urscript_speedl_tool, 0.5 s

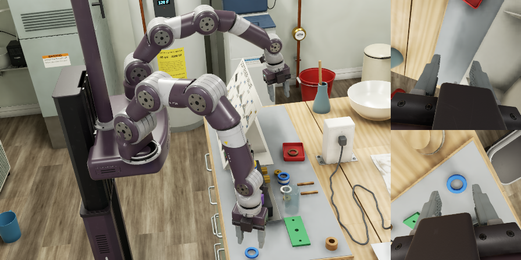R 70 1057 1020, 0 100 0, -93 0 36, 53. L 248 929 1657, 12 99 1, -96 12 -24, 51. Base. Camera 1131, -5 54 84, 100 9 0

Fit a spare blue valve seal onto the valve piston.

speedl(in_tool([-0.002, 0.001, 0.004, 0.00, 0.00, -1.88]), a=5) # right
rq_move(110) # right
speedl(in_tool([0.000, 0.000, 0.000, 0.00, 0.00, 0.00]), a=5) # left
rq_move(117) # left
set_base([0.000, 0.000, 0.000])
